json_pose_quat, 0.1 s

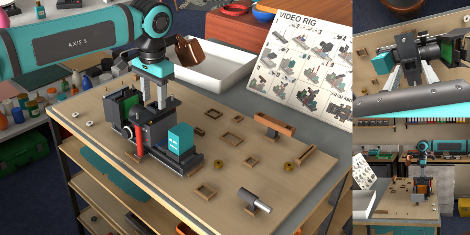R 527 -206 170, 0 0 -100, 28 96 0, 49. Base. Camera -151 -637 665, 73 39 -57, 47 -88 -1
{"arm": {"position": [0.527, -0.206, 0.170], "rotation": [0.000, -0.141, -0.990, -0.002], "gripper": 0.049}, "base": [0.000, 0.000, 0.000]}

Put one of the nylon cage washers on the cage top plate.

{"arm": {"position": [0.524, -0.154, 0.204], "rotation": [0.001, -0.032, -0.999, -0.003]}}
